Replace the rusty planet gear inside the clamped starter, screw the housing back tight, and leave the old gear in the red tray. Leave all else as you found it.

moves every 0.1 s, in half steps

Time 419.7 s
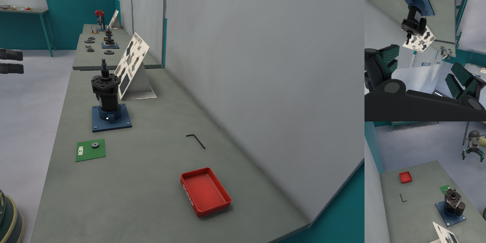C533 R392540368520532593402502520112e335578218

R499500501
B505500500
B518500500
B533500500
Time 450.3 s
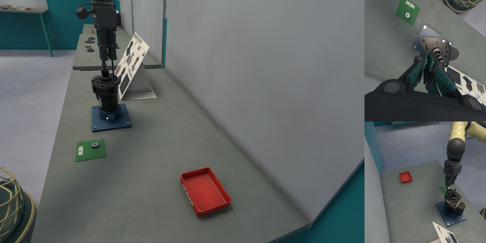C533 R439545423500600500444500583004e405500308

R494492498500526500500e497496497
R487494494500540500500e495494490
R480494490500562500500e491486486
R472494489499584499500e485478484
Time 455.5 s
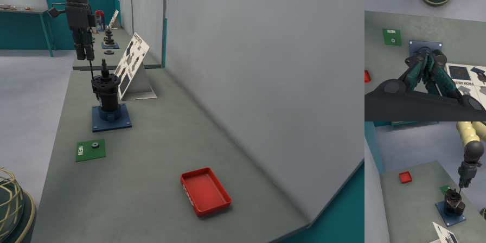C533 R418548425500600500484500599004e402496306

hold
R499500501500502500500
hold
R499500501500500500528
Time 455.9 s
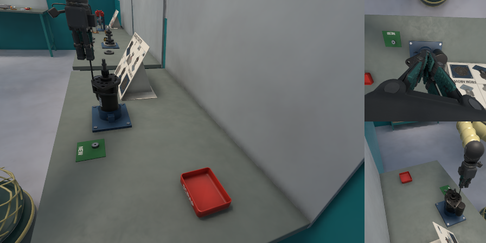C533 R418548425500600500489500599004e401495306

hold
R500500500
hold
hold
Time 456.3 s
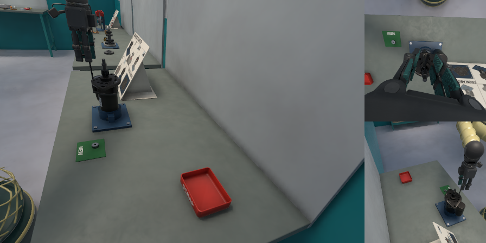C533 R418548425500600500489500599034e401495306

hold
R500476500e499498501
R500456497499504501500e496492499
R499460486499522513500
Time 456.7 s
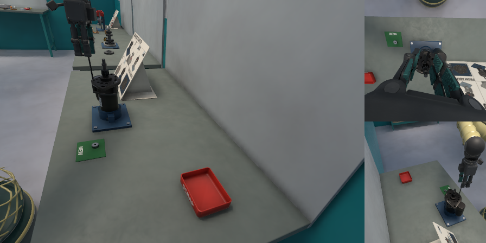C533 R418542424498600500492500600034e401495306

R500478476500540524500
R504494474502550531500
R504502477506554532500
R503504481509554532500e502534456
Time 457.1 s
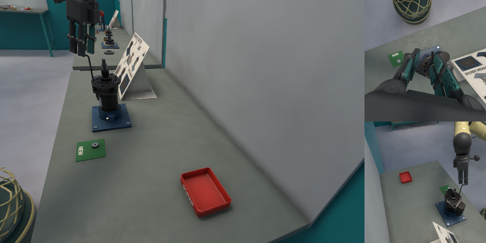C533 R419541420479598506525499597034e400497300

R502506483510554531500e500540449
R503512484514552529500
R503514484519552527500
R503514484520554526500
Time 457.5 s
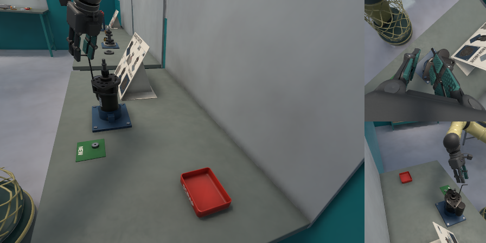C533 R420543415464588531565500576034e399505287

R503516487523554523500
R504518490527554521500
R504520490529554518500
R505524491531554514500
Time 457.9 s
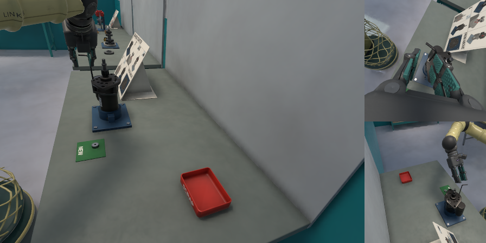C533 R421548413470573561590500543034e393516269

R505528497530554511500e460566419
R504534504527548508500e466562435
R503542508523540504500e472546451
R501538514516524500500
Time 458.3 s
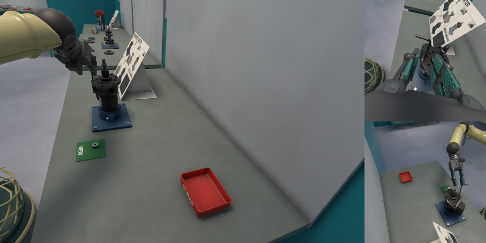C533 R423554413488560579599501514034e386528256

R495528517
R497516513
hold
hold
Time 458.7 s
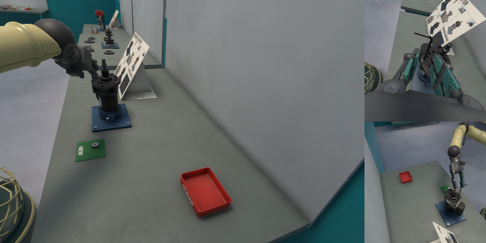C533 R422558415491557582599500511034e386529255

hold
hold
hold
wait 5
R499498510
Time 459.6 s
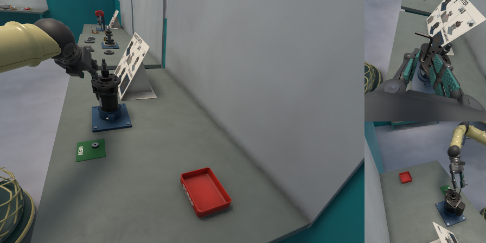C533 R422558415491557582599500511034e386529255

R498496517
R497496519
R498496514
hold
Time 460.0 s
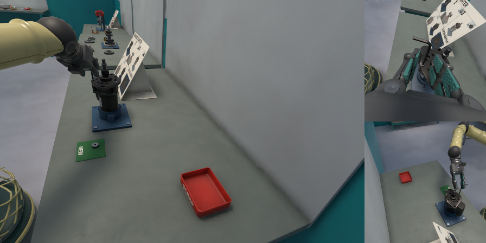C533 R422557419491557582599500511034e388527258

hold
hold
R499500501500500500466
hold
hold
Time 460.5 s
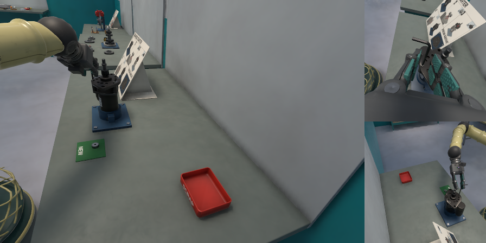C533 R422557419491557582599500511020e388527258

hold
hold
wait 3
R500490500
R500480500
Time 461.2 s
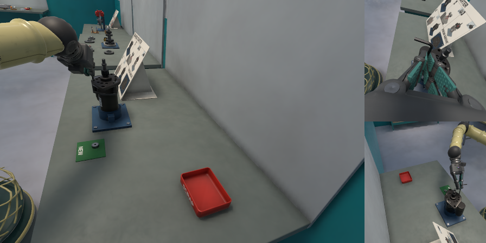C533 R422557419491557582599500511005e388527258

R504478496493494499500
R512482489486484498500
R519486485476472494500
R523494480465462491500
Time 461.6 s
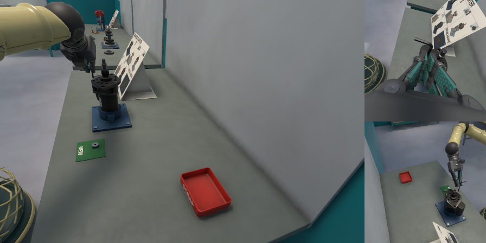C533 R424553417486563576598500519005e390523262

R527498476459454485500
R530502473456448483500e536450577
R534506471458448478500e533452580
R537510471459448474500e526452574
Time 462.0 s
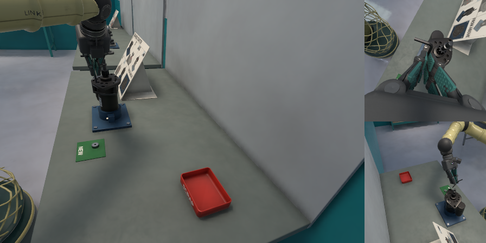C533 R431554410472586543583499556005e396513277

R535514470461448468500e518456564
R536516468465448464500e510462552
R538520469468448461500e505470537
R538522469472448459500e501478523
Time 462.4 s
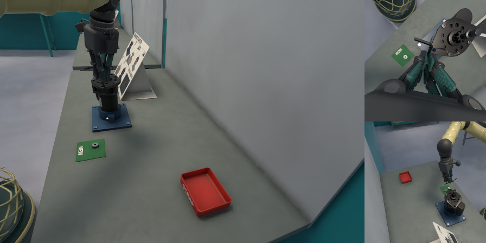C533 R439558404486598510556499583005e399505287

R539528471476448458500e498488506
R541534469482448454500
R541540469486448453500
R541546469491448452500
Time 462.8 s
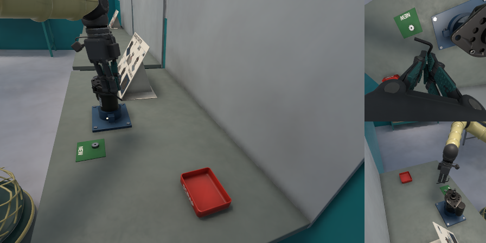C533 R447564398514599497525499597005e398505285

R542558471497448452500e485546436
R542570471501450453500e483564426
R538586472503456460500e481572425
R531598477505464467500e483572437
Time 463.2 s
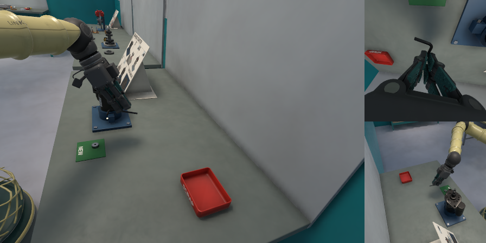C533 R458580391549587508484500599005e395517272

R523604483504478480500e493562462
R513602488502490491500
R508586494
R503566497
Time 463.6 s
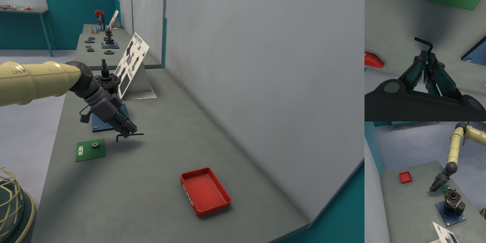C533 R462600388555582515474500597005e395526267

R500550497
R499534499
R497516500
hold
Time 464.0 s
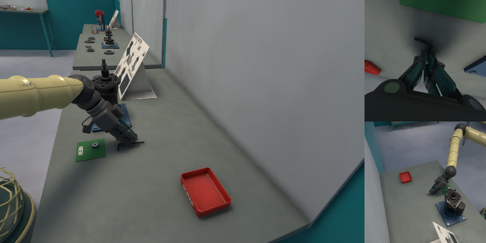C533 R462608387556582515474500597005e396528268

R499506501
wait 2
R499508501
R499510501
R499512501e501508499
R499500501
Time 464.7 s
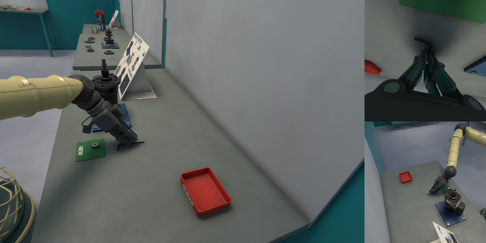C533 R462608387556582515474500597005e396528268

hold
hold
hold
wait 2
R499500501500500500516
